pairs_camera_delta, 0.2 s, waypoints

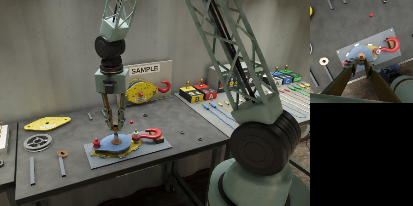R -169 91 1082, -1 90 44, 100 5 -8, 27. Camera 694, 1 -90 -44

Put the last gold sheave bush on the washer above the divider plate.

position x=+0 y=+4 z=+2 rotation rx=+0.1 ry=+0.0 rz=+0.0 grip=-12
